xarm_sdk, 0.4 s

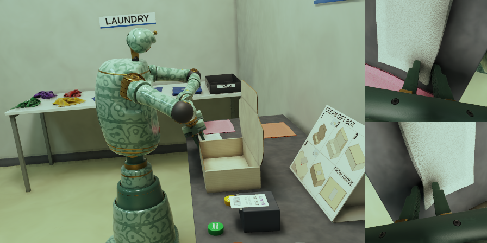R 366 -172 28, 33 -2 -94, 94 -1 33, 22. L 368 11 27, 33 0 -94, -94 1 -33, 22. Base. Camera 269 -1857 638, 1 96 -27, 100 -3 -8
right.set_servo_cartesian([366.1, -172.3, 27.8, 160.6, 0.6, 88.9])
right.set_gripper_position(172)
left.set_servo_cartesian([367.7, 11.3, 26.9, -160.8, 0.2, -90.7])
left.set_gripper_position(172)
base.move(0.0, 0.0, 0.0)

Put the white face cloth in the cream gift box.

right.set_servo_cartesian([355.3, -170.8, 51.5, 161.3, 0.2, 87.9])
right.set_gripper_position(238)
left.set_servo_cartesian([356.3, 13.2, 50.9, -161.2, 0.2, -90.6])
left.set_gripper_position(233)
base.move(0.0, -0.1, 0.0)
